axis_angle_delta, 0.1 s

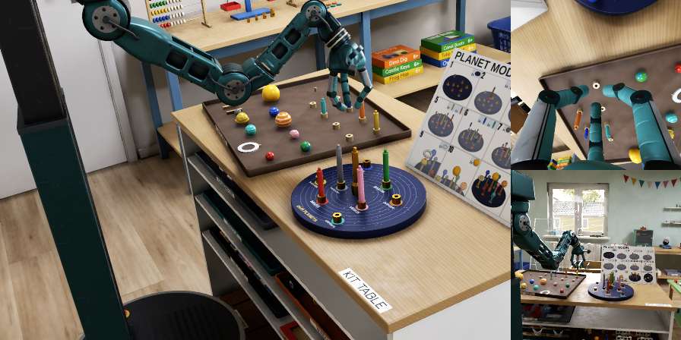R 614 -124 128, 2 0 -100, -71 71 -1, 26, tips 0 -21 152, 19 11 152, -19 11 153. Base. Camera -9 -1519 755, 22 86 -46, 94 -31 -12

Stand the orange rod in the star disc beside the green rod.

position: 3.2 4.2 -0.7; rotation: -0.01 -0.11 0.99 4.5; gripper: 2.7; thumb: 0.0 0.0 0.0; index: 0.0 0.0 0.0; middle: 0.0 0.0 0.0
base: 0.0 0.0 0.0
